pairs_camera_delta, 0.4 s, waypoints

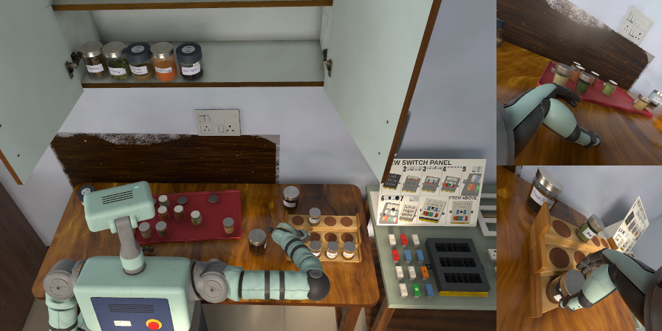R 204 320 1718, 4 69 73, 77 -48 41, 58, tips 13 4 105, 18 74 105, 3 75 106. L -399 380 1751, 93 6 37, 22 70 -68, 66, tips 13 0 105, 18 -79 106, 3 -78 105. Base. Camera 2267, -4 -69 -73

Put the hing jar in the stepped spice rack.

R: position x=-9 y=-38 z=-35 rotation rx=-0.9 ry=-15.0 rz=-15.6 grip=+1 thumb thumb_x=+0 thumb_y=-1 thumb_z=+0 index index_x=+0 index_y=+0 index_z=+0 middle middle_x=+0 middle_y=-1 middle_z=+0 | L: position x=+0 y=+0 z=+0 rotation rx=-0.2 ry=-0.3 rz=-0.3 grip=+1 index index_x=+0 index_y=+0 index_z=+0 middle middle_x=+0 middle_y=+0 middle_z=+0 | base forward=+0 left=+0 turn_left=+0.0
